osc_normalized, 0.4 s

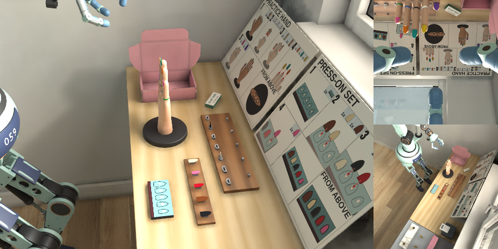R 332 132 355, 62 15 -77, 17 93 31, 59, tips 0 -38 139, 32 19 139, -32 19 139. Camera 586 -786 747, -5 78 -62, 100 8 2

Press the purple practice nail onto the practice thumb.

done
